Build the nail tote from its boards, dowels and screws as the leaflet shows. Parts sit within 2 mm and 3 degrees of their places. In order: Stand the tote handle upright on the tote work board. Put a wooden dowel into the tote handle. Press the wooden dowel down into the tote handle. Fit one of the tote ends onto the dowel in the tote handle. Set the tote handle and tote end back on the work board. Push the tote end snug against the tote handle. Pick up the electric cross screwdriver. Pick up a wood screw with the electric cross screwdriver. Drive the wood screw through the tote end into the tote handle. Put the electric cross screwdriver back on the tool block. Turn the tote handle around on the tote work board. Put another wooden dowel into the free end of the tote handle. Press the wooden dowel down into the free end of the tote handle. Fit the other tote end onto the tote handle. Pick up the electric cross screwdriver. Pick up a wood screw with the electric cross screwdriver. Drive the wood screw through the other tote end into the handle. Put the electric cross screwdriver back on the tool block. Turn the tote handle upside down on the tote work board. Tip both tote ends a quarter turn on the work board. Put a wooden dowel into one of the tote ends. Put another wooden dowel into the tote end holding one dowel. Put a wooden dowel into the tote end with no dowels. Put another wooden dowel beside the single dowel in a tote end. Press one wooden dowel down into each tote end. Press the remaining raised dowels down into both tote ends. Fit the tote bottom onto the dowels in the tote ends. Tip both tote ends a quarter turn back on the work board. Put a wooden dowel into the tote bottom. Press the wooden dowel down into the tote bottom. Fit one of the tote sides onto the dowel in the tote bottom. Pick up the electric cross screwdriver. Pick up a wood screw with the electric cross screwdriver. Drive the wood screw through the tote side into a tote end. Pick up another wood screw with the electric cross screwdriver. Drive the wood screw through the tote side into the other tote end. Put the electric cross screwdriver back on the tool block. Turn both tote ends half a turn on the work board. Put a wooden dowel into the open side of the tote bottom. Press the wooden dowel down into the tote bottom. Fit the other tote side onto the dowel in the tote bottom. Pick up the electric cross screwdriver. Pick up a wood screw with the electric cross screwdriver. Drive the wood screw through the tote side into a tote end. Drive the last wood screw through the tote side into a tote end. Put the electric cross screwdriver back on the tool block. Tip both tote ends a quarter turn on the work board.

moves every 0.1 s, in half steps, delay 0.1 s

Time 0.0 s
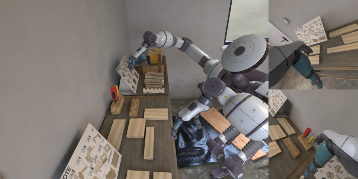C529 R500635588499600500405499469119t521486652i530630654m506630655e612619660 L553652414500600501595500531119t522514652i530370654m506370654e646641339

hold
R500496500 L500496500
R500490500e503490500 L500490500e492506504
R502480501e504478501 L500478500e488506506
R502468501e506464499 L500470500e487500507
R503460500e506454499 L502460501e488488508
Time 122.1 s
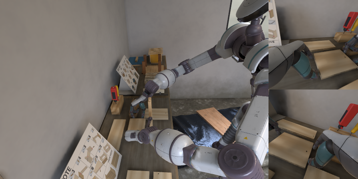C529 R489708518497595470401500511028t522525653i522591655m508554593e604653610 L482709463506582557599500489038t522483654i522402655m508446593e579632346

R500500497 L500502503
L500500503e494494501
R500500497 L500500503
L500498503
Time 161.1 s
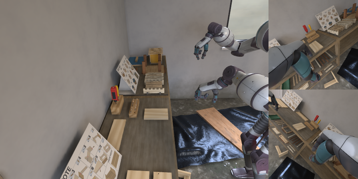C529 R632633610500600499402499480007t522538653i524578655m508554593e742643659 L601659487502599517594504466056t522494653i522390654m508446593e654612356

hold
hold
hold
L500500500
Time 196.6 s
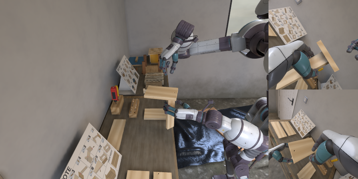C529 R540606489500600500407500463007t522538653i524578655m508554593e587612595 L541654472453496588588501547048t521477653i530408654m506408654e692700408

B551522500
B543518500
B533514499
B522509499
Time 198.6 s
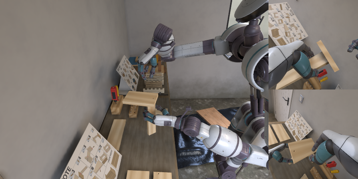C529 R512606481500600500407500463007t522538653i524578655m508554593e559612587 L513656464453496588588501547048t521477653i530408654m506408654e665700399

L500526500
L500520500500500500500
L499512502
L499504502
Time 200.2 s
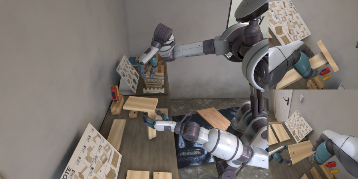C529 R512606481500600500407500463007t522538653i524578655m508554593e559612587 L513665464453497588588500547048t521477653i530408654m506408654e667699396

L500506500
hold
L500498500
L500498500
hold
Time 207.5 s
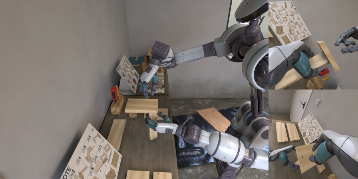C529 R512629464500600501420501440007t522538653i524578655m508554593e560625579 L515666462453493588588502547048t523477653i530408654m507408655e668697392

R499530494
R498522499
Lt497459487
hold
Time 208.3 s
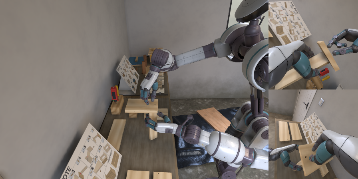C529 R512636463500600500423500437007t522538653i524578655m508554593e562630579 L515666462453493588588502547048t522477653i530408654m507408655e668697392

hold
R497502500
hold
hold
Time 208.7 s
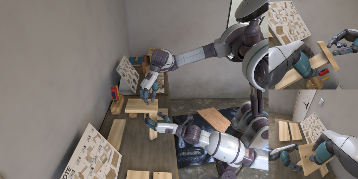C529 R512636463500600500423500437007t522538653i524578655m508554593e562630579 L515666462453492588588503547048t523477653i530408654m507408655e668697391

hold
hold
hold
hold
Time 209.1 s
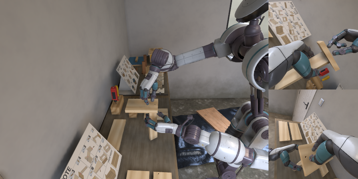C529 R511636463500600500423500437007t522538653i524578655m508554593e562630579 L515666462453492588588503547048t523477653i530408654m507408655e668697391

hold
hold
R498506499
R498512499
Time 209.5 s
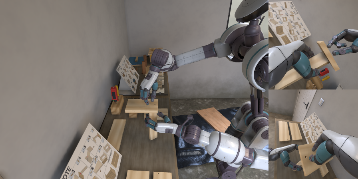C529 R511636463500600500423500437007t522538653i524578655m508554593e562630579 L515666462453492588588503547048t523477653i530408654m507408655e668697391

R498516499
R499516502
R499516502
R500518500i500501500
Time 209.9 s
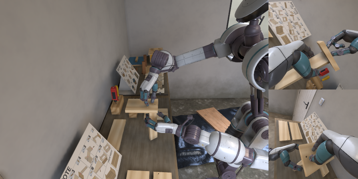C529 R511639462500600500423500437007t522538653i524578655m508554593e563632580 L515666462453492588588503547048t522477653i530408654m507408655e668697391

R500522500
R499526502 L499510502
Rt500499500
R496526502
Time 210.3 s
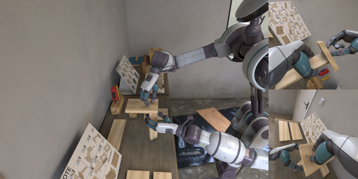C529 R512639462500600499423499437007t522539653i524578655m508554593e563632580 L515666462453492588588503547048t523477653i530408654m507408655e668697391

R497526500t499498500
hold
Rt499499500
Rt500505499i500496499m500500498
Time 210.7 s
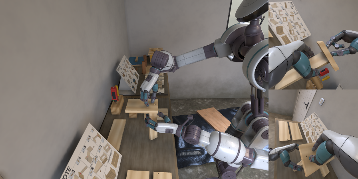C529 R512639462500600499422499437008t522538653i524578654m508554593e563632580 L515666462453492588588503547048t523476653i530408654m507408655e668697391

Rt500511498i501490498m500499496
R497526503503500500500t501517495i502484495
Rt502517495i503484495m500500496
R493524499t500496501i499509502m500500503
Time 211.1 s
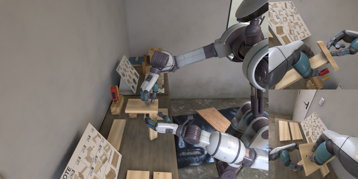C529 R512639463500600500423500437000t522541652i525570653m508554590e563632580 L515666462453492588588503547048t523476653i530407654m507407655e668697391

Rt499490503m500500503
R494520498t499487504m500500503
R496502499500500500500t499488504i498511503m500501502
R499506502t499487503i498511503m500501501
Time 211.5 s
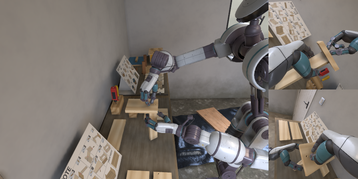C529 R511639462500600500423500437000t522544651i525571653m508554592e563632579 L515666462453492588588503547048t522476653i530408654m507408655e668697391

R499512502t499488503i498510503
R502502501
R503484503
R498464506499504502500t500498500
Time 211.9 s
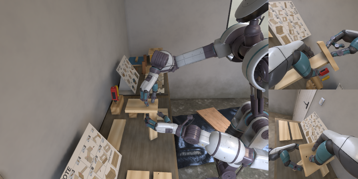C529 R512639463500600500423500437013t521534654i523579655m508555593e563632579 L515666463453493588588503547048t522476653i530407654m507408655e668697392

R491448508497508500500t500508499i500496500
R482456519494516498500t501511498i501492498
R472472529493524497500t501518496i502485496m500500498
R464490538490530497500t501505499i501495499m500499500
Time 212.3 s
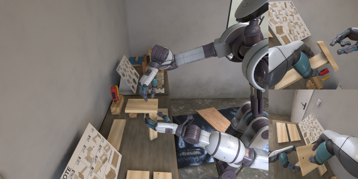C529 R510630464500600498419499441010t521537654i523579656m508555593e561628580 L515666463453493588588503547048t522476653i530408654m507408655e668697392

R458494543488534496500t501505499i501494499m500500499
R458498546488536496500t501510497i502489497m500500497
R458498543487536497500t499497501i499503501m500500499
R458498543487536497500t499495501i499506501m500500502
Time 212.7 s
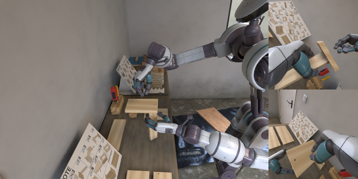C529 R503628472502599490408497461000t522547652i525569653m508554591e564629583 L515666463453493588588503547048t522476653i530408654m507408655e668697392

R458500543488536496500i499508502m500500503
R461504543488536496500e510506516
R463510540490536497500
R468522536488534498500
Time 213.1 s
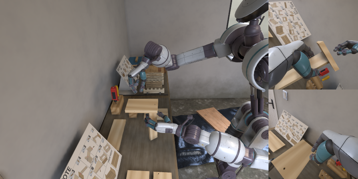C529 R495627481501598480401498485002t521542653i524574655m508554593e566631586 L515666463453493588588503547048t522476653i530408654m507408655e668697392

R472532529488534498500
R478544521490530497500
R483544515494524498500
R491540508496514499500
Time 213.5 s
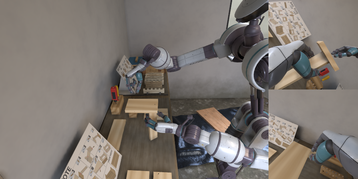C529 R489632487497596472400499508002t521542653i524575655m508554593e569636587 L515666463453493588588503547048t522476653i530408654m507408655e668697392

R496528502
R498516499 L500510500
hold
hold
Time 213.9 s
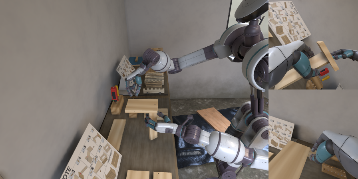C529 R488638487496595470401500514002t521542653i524575655m508554593e572640587 L515666463453493588588503547048t522476653i530408654m507408655e668697392

hold
R497508500
R497516500
R496524499
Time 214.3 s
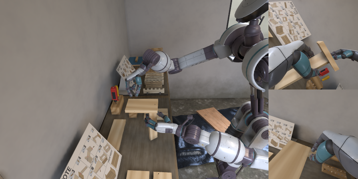C529 R488639487496595471401500514002t521542653i524575655m508554593e572640587 L515666463453493588588503547048t522476653i530408654m507408655e668697392

R495526496500498500500
R490520490500494500500
R490512484500492500500
R488504480500488500500
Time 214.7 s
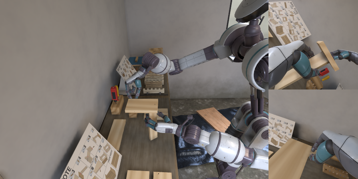C529 R487643486496596471401500512002t521542653i524575655m508554593e573642587 L515666463453493588588503547048t522476653i530408654m507408655e668697392

R488502477500486500500
R485502477500482500500
R485502477500480500500e491488495
R486502479500478500500i499499500
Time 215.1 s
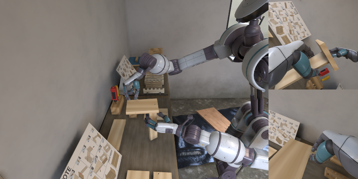C529 R485643482500596471400500501002t521542653i524575655m508554593e571641585 L515666462453492588588503548048t522476653i530408654m507408655e669697392

R486500479497478500500
R486502479497478500500
R486500479500480500500
R488500477500480500500
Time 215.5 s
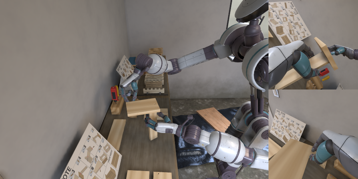C529 R482643478504596471401500486002t521542653i524575655m508554593e569639583 L515666462453492588588503548048t522476653i530408654m507408655e669697392

R489502476500478500500
R489502476497478500500
R490500477497478500500
R492502478500480500500
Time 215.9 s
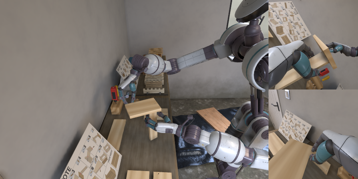C529 R480643473508596472404500471002t521542653i524575655m508554593e567638580 L515666462453492588588503548048t522476653i530408654m507408655e669697392

R492500481500482500500
R494502482500486500500
R494500488498490499500
R498500490500492500500
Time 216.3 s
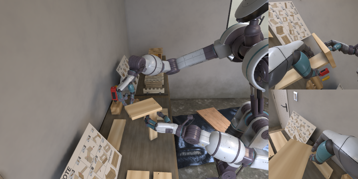C529 R479643469512596473408500460002t521542653i524574655m508554593e564637577 L515666462453492588588503548048t522476653i530408654m507408655e669697392

R498500496500494500500
hold
R498502499
Ri500500499
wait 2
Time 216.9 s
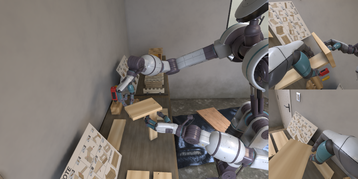C529 R479643468513596474410500457002t521542653i524574655m508554593e564636576 L515666462453492588588503548048t522476653i530408654m507408655e669697392

R498500499
R497500497500498500500
R498500496500496500500
R498502493500494500500
R498502493500494500500i500500501
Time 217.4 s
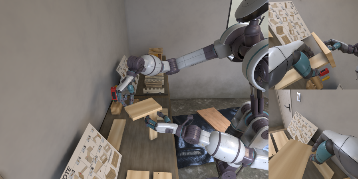C529 R479643468513596474410500456002t521542653i524574654m508554593e564636576 L515666462453492588588503548048t522476653i530408654m507408655e669697392

R498502493500494500500
R498500496
R498502496500496500500
hold
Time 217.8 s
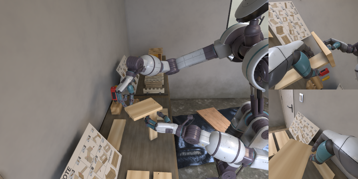C529 R479643467514596474412500453002t521542653i524575655m508554593e563636575 L515666462453492588588503548048t522476653i530408654m507408655e669697392

hold
hold
hold
hold
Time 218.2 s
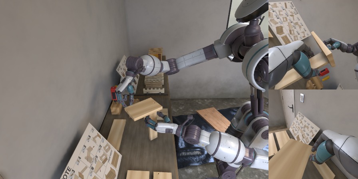C529 R479643467514596475412500452002t521542653i524574655m508554593e563636574 L515666462453492588588503548048t522476653i530408654m507408655e669697392

Lm500515496
hold
hold
hold
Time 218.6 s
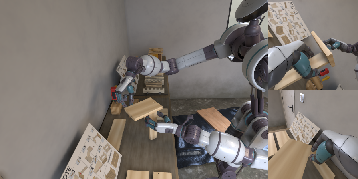C529 R479643467514596475412500452002t521542653i524574655m508554593e563636574 L515666462453492588588503548048t522476653i530408654m507408655e669697392

hold
hold
hold
hold
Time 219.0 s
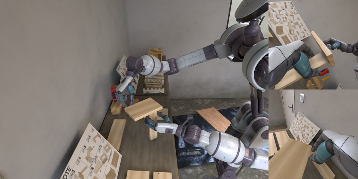C529 R479643467514596475412500452002t521542653i524574655m508554593e563636574 L515666462453492588588503547048t522476653i530408654m507408655e668697392

hold
hold
hold
hold
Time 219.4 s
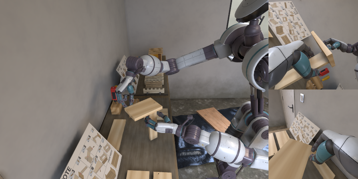C529 R479643467514596475412500452002t521542653i524574655m508554593e563636574 L515666462453492588588503547048t522476653i530408654m507408655e668697392

hold
hold
hold
hold
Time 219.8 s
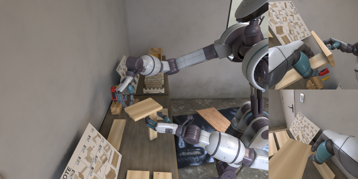C529 R479643467514596475412500452002t521542653i524574655m508554593e563636574 L515666462453492588588503547048t522476653i530407654m507408655e668697391

hold
hold
hold
hold
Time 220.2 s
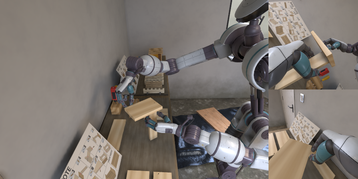C529 R479643467514596475412500452002t521542653i524574655m508554593e563636574 L515666462453492588588503547048t522476653i530407654m507408655e668697391

hold
hold
hold
hold
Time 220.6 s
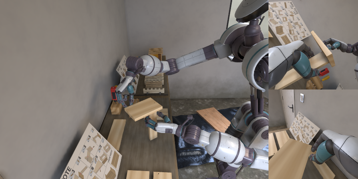C529 R479643467514596475412500452002t521542653i524574655m508554593e563636574 L515666462453492588588503547048t522476653i530407654m507408655e668697391

hold
hold
R497498503
R495496506
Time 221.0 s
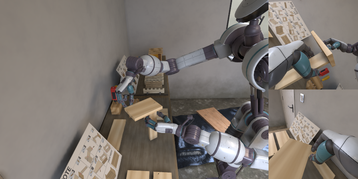C529 R479643467514596475412500452002t521542653i524574655m508554593e563636574 L515666462453492588588503547048t522476653i530408654m507408655e668697391

R492484514
R488472521
R483464530500504500500
R481468539503506500500t500498501i500502500
